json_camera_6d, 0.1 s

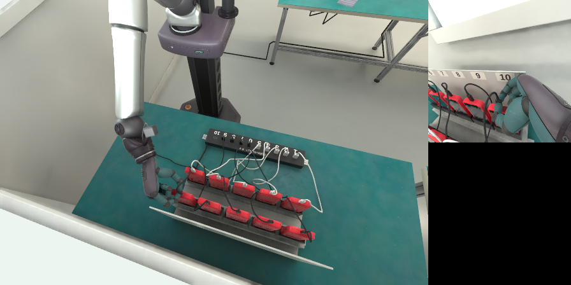R -93 149 556, 77 49 42, -27 83 -49, 0, tips 19 36 106, 19 54 108, 7 45 63, -10 43 55, -22 42 51. Base. Camera 754, -6 -45 -89
{"arm": {"position": [-0.093, 0.149, 0.556], "rotation": [0.585, -0.262, -0.767, -0.265, 0.832, -0.487], "gripper": 0.000, "thumb": [0.019, 0.036, 0.106], "index": [0.019, 0.054, 0.108], "middle": [0.007, 0.045, 0.063], "ring": [-0.010, 0.043, 0.055], "little": [-0.022, 0.042, 0.051]}, "base": [0.000, 0.000, 0.000]}

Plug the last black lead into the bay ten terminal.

{"arm": {"position": [-0.092, 0.151, 0.560], "rotation": [0.625, -0.245, -0.742, -0.245, 0.840, -0.484], "gripper": 0.000, "thumb": [0.021, 0.054, 0.095], "index": [0.023, 0.037, 0.095], "middle": [0.007, 0.045, 0.063], "ring": [-0.011, 0.044, 0.055], "little": [-0.021, 0.042, 0.051]}, "base": [0.000, 0.000, 0.000]}
